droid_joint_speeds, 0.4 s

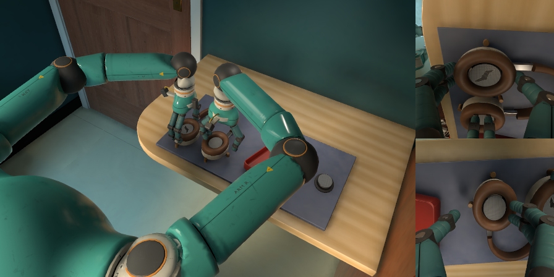R joints 118 54 -80 84 98 -86 -30, 585 -123 70, 1 3 -100, 8 100 4, 77, tips 0 -48 146, 12 46 146, -12 46 146. L joints 118 33 -76 65 -87 89 53, 597 4 51, 0 -1 -100, 100 -9 0, 87, tips 0 54 146, 12 -50 147, -12 -50 147. Torso joints 352. Base. Camera -68 -395 816, 62 30 -72, 46 -89 2

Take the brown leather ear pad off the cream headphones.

[0.00, 0.00, 0.00, 0.00, 0.00, 0.00, 0.00, 0.35, 0.000, 0.000, 0.000, 0.000, 0.000, 0.002, 0.000, 0.003, 0.002, 0.04, 0.02, 0.02, 0.00, 0.02, 0.03, 0.00, 0.43, 0.000, 0.000, 0.000, 0.000, 0.000, 0.000, 0.000, 0.000, 0.000, 0.000, 0.000, 0.000, 0.000]
